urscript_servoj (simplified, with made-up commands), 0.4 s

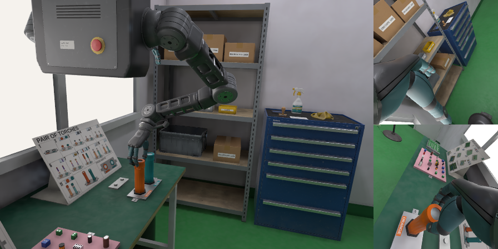R joints 51 33 -105 108 85 -66 -91, 185 -64 156, 0 -1 -100, -97 26 0, 39, tips 15 19 124, 24 72 126, 5 73 125, -10 41 57. L joints 62 -5 -6 73 19 -101 -18, 680 99 589, 0 1 -100, -82 58 0, 96, tips 15 12 123, 21 -106 124, 4 -106 125, -13 -107 122. Torso joints 555. Base. Camera -742 -505 563, 94 24 -22, 26 -97 4
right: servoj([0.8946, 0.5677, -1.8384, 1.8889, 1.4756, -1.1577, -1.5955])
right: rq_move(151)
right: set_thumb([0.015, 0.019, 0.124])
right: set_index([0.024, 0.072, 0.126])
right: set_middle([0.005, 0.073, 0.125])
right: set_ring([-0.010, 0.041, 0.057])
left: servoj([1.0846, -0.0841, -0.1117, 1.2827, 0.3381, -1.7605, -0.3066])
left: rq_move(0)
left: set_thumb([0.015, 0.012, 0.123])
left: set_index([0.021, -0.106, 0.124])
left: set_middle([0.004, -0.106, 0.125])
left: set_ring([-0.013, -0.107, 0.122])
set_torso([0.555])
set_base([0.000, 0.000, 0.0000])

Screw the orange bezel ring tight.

right: servoj([0.7024, 0.8421, -1.7350, 2.0774, 1.1053, -0.7079, -0.8336])
right: rq_move(189)
right: set_thumb([0.019, 0.054, 0.113])
right: set_index([0.022, 0.054, 0.121])
right: set_middle([0.005, 0.055, 0.119])
set_base([0.000, 0.000, -0.0002])
